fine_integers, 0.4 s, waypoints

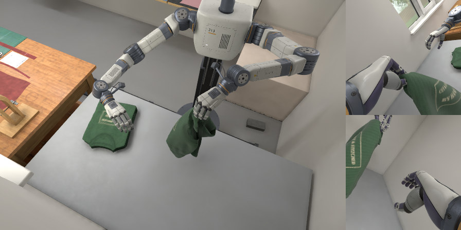R 730 -316 401, 38 52 -77, 45 62 64, 61, tips 15 9 124, 21 84 125, 4 85 125, -13 85 122, -28 87 109. L 659 -10 548, 26 -22 -94, -73 60 -34, 2, tips 15 -35 126, 22 -52 126, 4 -52 127, -13 -47 122, -28 -49 109. Base. Camera 1175 -4 1299, -53 -12 -84, -27 96 4
73009,-31650,40145,8573,26354,9495,6055,1511,890,12443,2121,8425,12520,429,8466,12505,-1253,8520,12165,-2795,8709,10887,65929,-1008,54803,-12630,26763,-4766,181,1524,-3497,12563,2233,-5199,12620,351,-5157,12666,-1298,-4730,12208,-2783,-4864,10879,0,0,0

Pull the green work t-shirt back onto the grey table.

72991,-31650,40159,8573,26353,9496,6039,1513,829,12434,2139,8494,12535,426,8472,12500,-1308,8525,12233,-2785,8677,10883,65896,-1006,54853,-12644,26774,-4759,0,2072,-8148,9951,1733,-2435,11254,518,-3686,11862,-1273,-4660,12176,-2779,-4908,10876,-2,-9,2
